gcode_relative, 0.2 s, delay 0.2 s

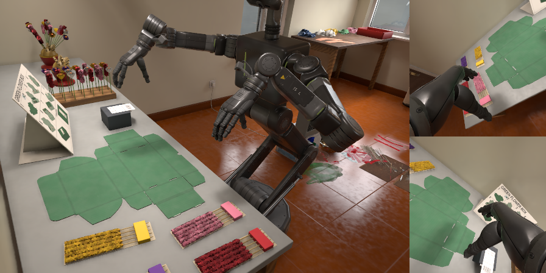R 592 -145 1049, 0 0 -100, 100 0 0, 96, tips 15 -12 123, 21 106 124, 4 106 125, -13 107 122, -28 104 102. L 453 277 1006, 0 0 -100, -100 0 0, 96, tips 15 12 123, 21 -106 124, 4 -106 125, -13 -107 122, -28 -104 102. Base. Camera 1001 874 1439, -52 -69 -50, -82 57 6

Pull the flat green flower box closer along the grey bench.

T2 G91 G1 X0.0 Y0.0 Z0.0 A0.0 B0.0 C0.0 S64.9
T2 M100 (thumb) 36.6 -61.5 -27.9
T2 M100 (index) 3.1 -25.1 -16.8
T2 M100 (middle) 0.0 -29.2 -11.1
T2 M100 (ring) -3.0 -22.5 -12.0
T2 M100 (little) -5.0 -7.0 -5.0
